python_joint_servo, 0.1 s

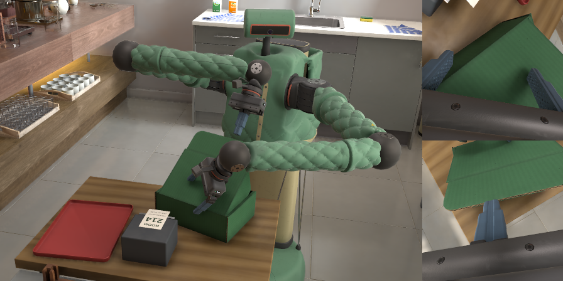R joints 110 12 -86 112 -105 97 100, 648 183 256, 59 -2 -81, -3 -100 0, 0. L joints 91 46 -85 90 -61 69 1, 864 156 119, -1 -62 -78, -64 -60 48, 106. Torso joints 586. Base. Camera 1974 843 884, -79 -45 -41, -51 86 3
right.servo_j([1.927, 0.202, -1.506, 1.954, -1.827, 1.692, 1.754])
right.gripper.move(0.000)
left.servo_j([1.591, 0.799, -1.485, 1.577, -1.067, 1.210, 0.009])
left.gripper.move(0.106)
torso.move(0.586)
base.move(0.000, 0.000, 0.000)

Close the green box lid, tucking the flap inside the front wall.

right.servo_j([1.921, 0.203, -1.513, 1.957, -1.839, 1.685, 1.753])
left.servo_j([1.591, 0.801, -1.486, 1.580, -1.070, 1.211, 0.008])
